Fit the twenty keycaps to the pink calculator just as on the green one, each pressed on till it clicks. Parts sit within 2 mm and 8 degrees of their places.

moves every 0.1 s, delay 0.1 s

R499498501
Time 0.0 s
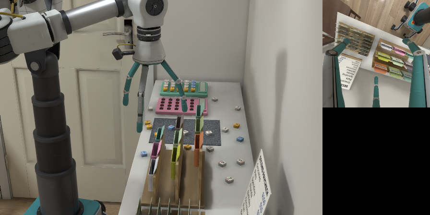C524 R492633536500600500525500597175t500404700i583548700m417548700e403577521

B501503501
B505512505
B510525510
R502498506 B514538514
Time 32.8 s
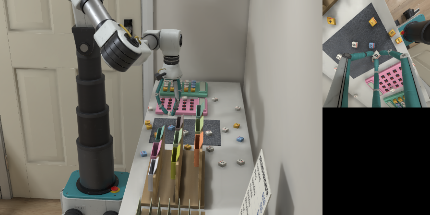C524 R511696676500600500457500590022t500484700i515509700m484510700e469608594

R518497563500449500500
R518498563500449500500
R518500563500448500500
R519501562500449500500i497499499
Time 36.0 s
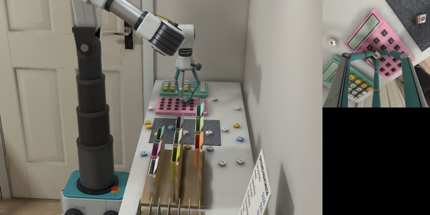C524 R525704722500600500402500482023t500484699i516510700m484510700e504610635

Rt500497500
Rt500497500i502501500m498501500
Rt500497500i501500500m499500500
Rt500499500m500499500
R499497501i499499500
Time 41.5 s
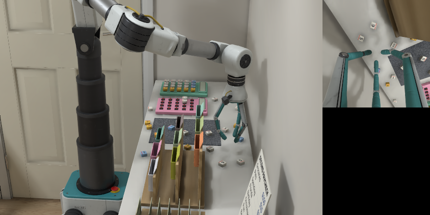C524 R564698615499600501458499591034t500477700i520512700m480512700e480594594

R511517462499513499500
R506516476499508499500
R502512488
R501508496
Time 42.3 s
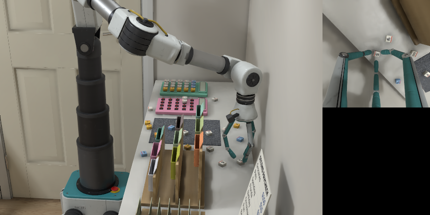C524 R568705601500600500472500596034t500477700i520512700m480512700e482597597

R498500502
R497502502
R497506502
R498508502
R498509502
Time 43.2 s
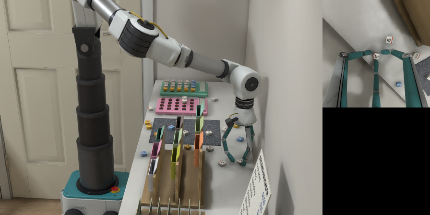C524 R568709602500600500472500596034t500477700i520512700m480512700e482599598

hold
hold
Rt500505500i495497500m504498500
hold
Rt500505500i495497500m504498500
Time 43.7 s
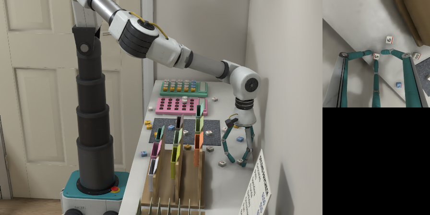C524 R568710602500600500472500596029t500480700i518511700m481511700e482599598

Rt500505500i495497500m504497500
Rt500505500i495497500m504497500
Rt500502499i496498498m503498499
Rt500502498m504499498
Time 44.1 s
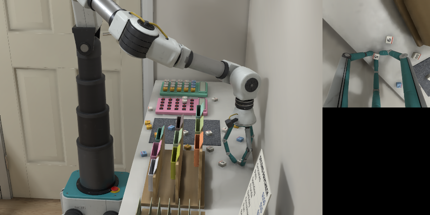C524 R568709602500600500472500596022t500483700i515509701m483509700e482599598

Ri496498498
R499497501
R499495501t500502500
R499490504500501500500
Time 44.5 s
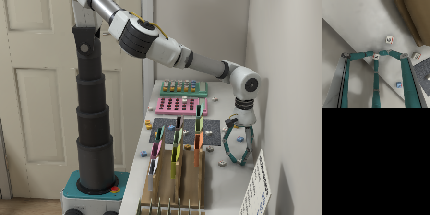C524 R568709602500600500472500596022t500483699i515509700m484509699e482599598

R497484509500503501500
R494480520500507501500
R490479534499512502500
R485481549499519502500e498495496
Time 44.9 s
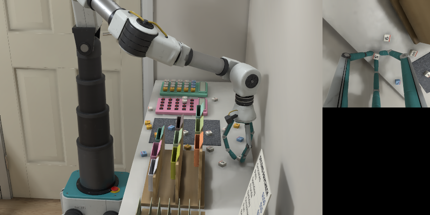C524 R567705605500600500476500597022t500483699i515509700m484509699e481597596

R481483562498525502500e500498499
R478485570498530502500e502501502
R475486574498533502500e503505505
R473488574499535502500e504508507
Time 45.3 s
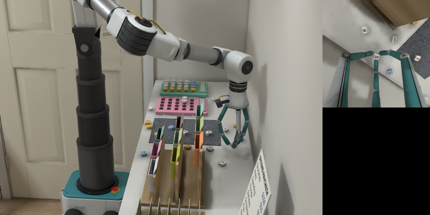C524 R563701621498600498498502600022t500483699i515509700m484509699e481597596

R471489574499536501500e504510508
R470490572499538500500
R469490572499539500500
R468491572499539499500
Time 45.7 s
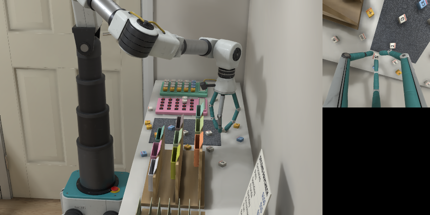C524 R554698643496600498535503594022t500483699i515509700m484509699e482599598

R467493571499540499500
R466495571499540499500
R466496570499540499500
R466497571499540498500e507525525
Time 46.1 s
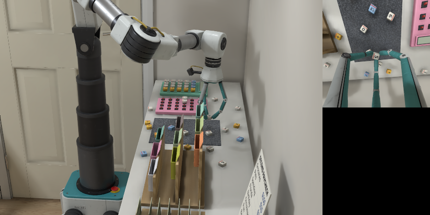C524 R544695665496600498571504571022t500483699i515509700m484509699e484606603

R465498570500540498500
R465499570500540498500
R465500570500540499500
R465502570500540499500
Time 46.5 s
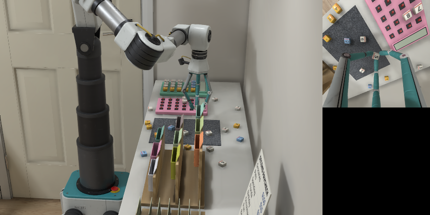C524 R534695687498600499594503535022t500483699i515509700m484509699e486614612

R466502570500540499500
R468503565500537498500
R471504558500533498500e497530542
R477507546500527499500
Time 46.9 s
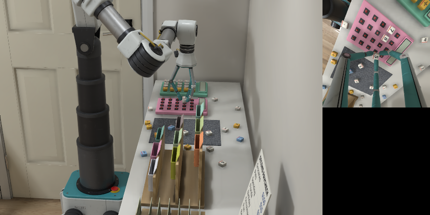C524 R523696711499600500599501488022t500483699i515509700m484509699e487628630

R483509533501520499500
R489510521
R494509511500506499500
R497507505
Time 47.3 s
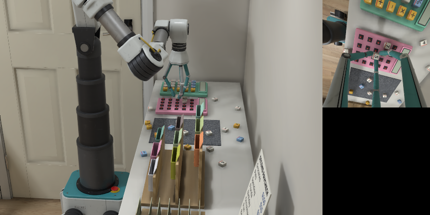C524 R518699721499600500595501469022t500483699i515509700m484509699e486633636

R498504502500501500500
R499502501
hold
hold
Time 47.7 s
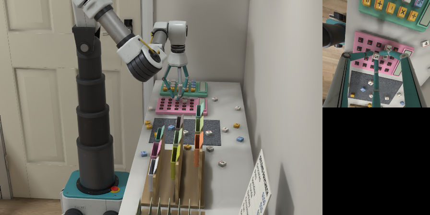C524 R517701722500600500594501466022t500483699i515509700m484509699e485634637

hold
R500501502
R500502502500499500500
R500504502
R500504502
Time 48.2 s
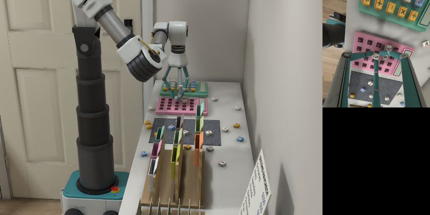C524 R518701722499600500594501467022t500483699i515509700m484509699e485634637

R499505501
R499504501
R499504501
R500504501
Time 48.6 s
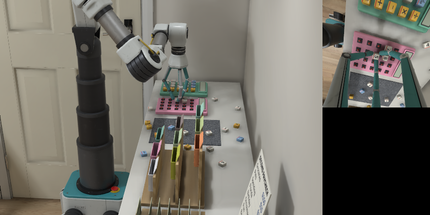C524 R518703723499600500595501467022t500483699i515509700m484509699e485634638

hold
R499502501
hold
R499500501
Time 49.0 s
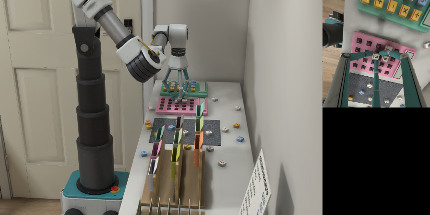C524 R518704723499600500595501467022t500483699i515509700m484509699e484635638

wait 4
R500500501
hold
hold
Ri497498499m503500499
Rt500501500i499500500m501500500
Rt500499500i501500500m499500500
Rt500498500i501501500m499501500
Rt500498500i502502500m498501500
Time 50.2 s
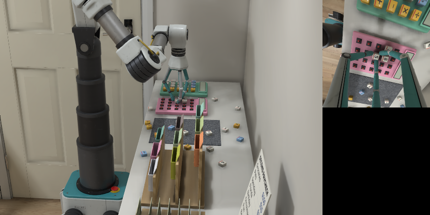C524 R518704723499600500595501467023t500483700i515509700m483510699e484635638

Rt500498500
R499499501t500499500i503502500
R499496501m501499500
R499492500i503502501
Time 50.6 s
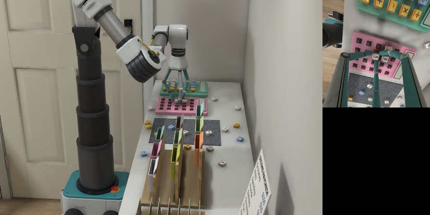C524 R518704723499600500595501467026t500480700i516509699m481511699e484635638

R498488500i503502501
R497487498i503502501
R492490494t500499500i501501500
R488494491499500499500m500501500
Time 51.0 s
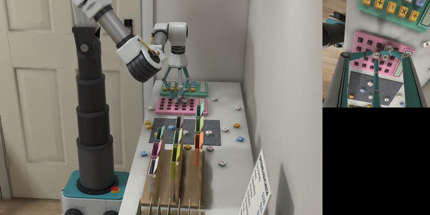C524 R517701722499600500595501467028t500480700i519511700m483510699e485634637

R488499490i499499500
R490503492
R494509496
R496515499e496501496
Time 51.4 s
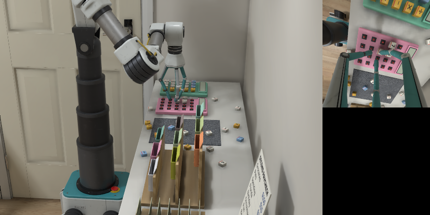C524 R514701719500600500594500467028t500479700i518510700m483510699e482635634

R498518500
R497521499
R497520498i503501503
Ri505502505
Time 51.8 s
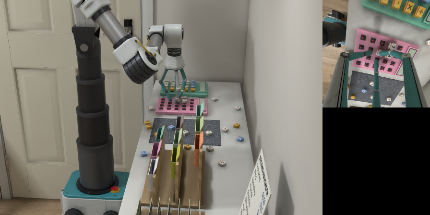C524 R515703720502600501594498467025t500479700i514508695m483510699e482634634

Ri507503507
R494517496i508504508
R494517496498500503500i510505509
Ri511505510
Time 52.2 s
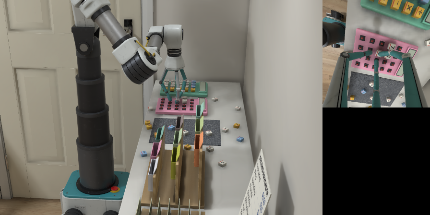C524 R515703720503600502594498467024t500479700i513508694m483510699e482635633

Ri512506511
R494515496t500497500i516508511m497501500
R494508496i518509511
R495499496497499503500
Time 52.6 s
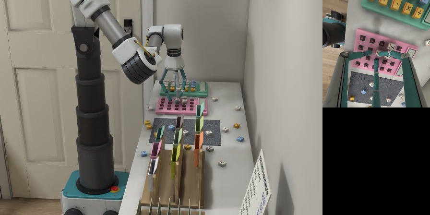C524 R515703720503600502594498467028t500477700i514509696m481511699e482635633

R503489497497493503500i518508509
R514482498497484502500i516508507
R530479499497471500500i515508504
R542480499498460498500i501501498
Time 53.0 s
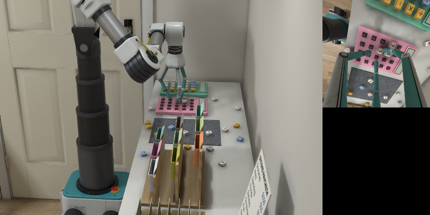C524 R518699718501600500598499481042t500476700i531517705m480511699e486631633

R550484498498451497500i491496495e537461499
R556488497497446497500i490495495
R559492497496443497500i493497497
R560495497496442497500
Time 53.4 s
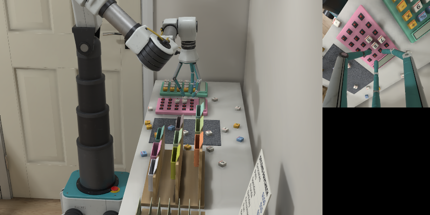C524 R533695717504600499596496527035t500476700i522513700m480511699e494623633

R560498497496442497500
R560500496495442497500
R560503496494442497500
R560506497494442497500e522471519
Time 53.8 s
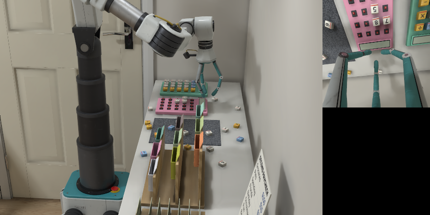C524 R552695716508600498562497579034t500476700i521512700m480511699e504612636

R559510496493442498500
R559512497493444498500
R553514497493449498500
R546515497494456498500
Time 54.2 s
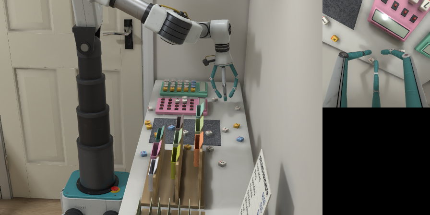C524 R571698714511599497505503600034t500476700i520512700m480511699e510603643

R533516498495467498500
R522516499497478498500
R511513500498488499500
R504509500499494499500
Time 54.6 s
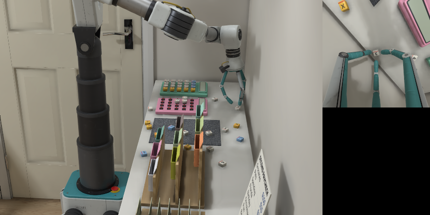C524 R582704714514599496469508595034t500476700i520512700m480511699e513602652

hold
hold
hold
hold
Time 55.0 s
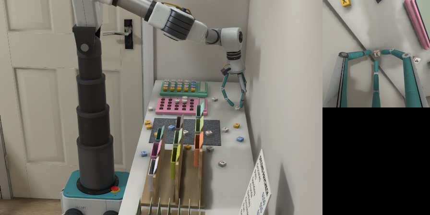C524 R583705713514599496467508594034t500476700i520512700m480511699e513603653

R498501501
R498503500
R498506500
R498508500
R498509501
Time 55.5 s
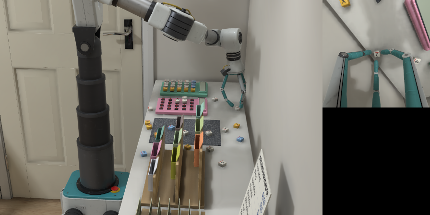C524 R582706713514599496467508594034t500476700i520512700m480511699e513603653

R499508501
R499506501
hold
hold
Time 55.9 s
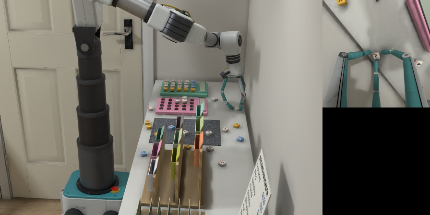C524 R582709713514599496467508594034t500476700i520512699m480511699e512605654

hold
Rt500503500i498499500m502499500
Rt500505500i496498500m504498500
Rt500505500
Rt500505500i497498500m504498500
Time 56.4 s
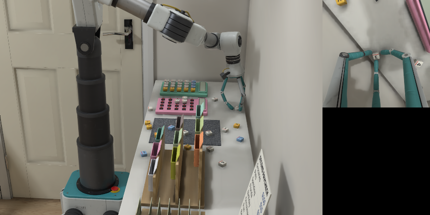C524 R582710713514599496467508594029t500479700i518511699m482510699e512605654

Rt500505500i497498501m504498500
Rt500501500i497498501m499500500
Ri500500501m499500500
Rt500504499i498499499m504497499
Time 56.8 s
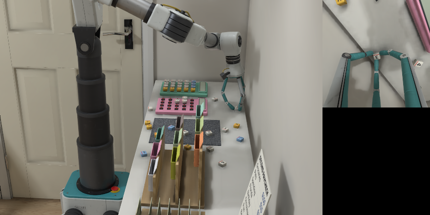C524 R582710713514599496467508594023t500483700i515509700m484510700e512605654

hold
R500497501m504497499
R499494501i498498499
R495486501500502500500
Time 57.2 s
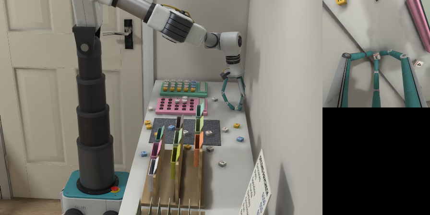C524 R582710713514599496467508594022t500483700i515509699m484510700e512605654

R487480501500506500500e502490486
R472476501501513501500
R456476502501521501500
R440477502501528502500
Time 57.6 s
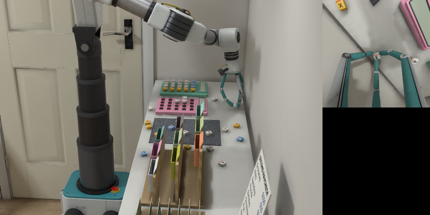C524 R578704713514599496474508596022t500483700i515509699m484510700e512602648

R430479502501533502500
R423481502500536502500e487510473
R421484503500538501500e486514477
R419488503500539501500e484518482
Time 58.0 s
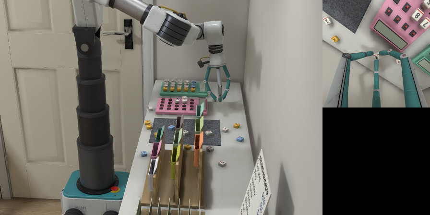C524 R556698714510599493509506599022t500483700i515509699m484510700e508605638

R419493503499539501500e482523486
R419497503499539501500
R421500503498538500500
R428503503498535500500
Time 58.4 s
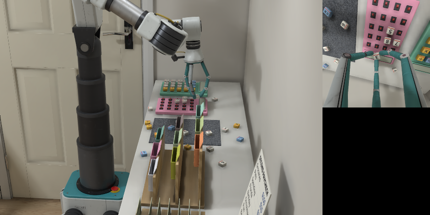C524 R534696714507599489544507590022t500483700i515509699m484510700e504611635

R437506502498531500500
R453509501498523500500m502496499
R468512501499516500500
R483511501
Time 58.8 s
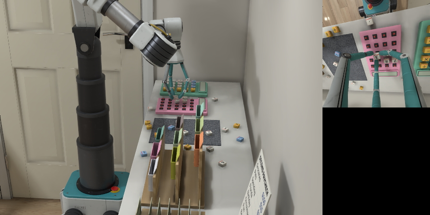C524 R512698715502599486573508568022t500483700i515509699m484510700e496622635

R491509501
R497506501
hold
hold
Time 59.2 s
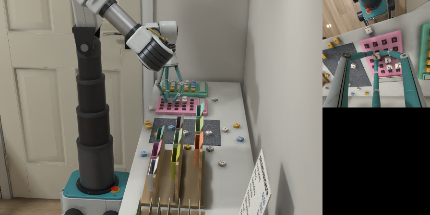C524 R509701715502599486577508564022t500483700i515509699m484509700e494624635

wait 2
R498500502
R498502502
R498503502
R498504501
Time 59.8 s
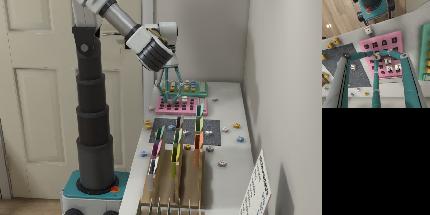C524 R508701715502599486577508564022t500483700i515509699m484509700e494624635

R499505501
R499505501
R499504501
R499503501
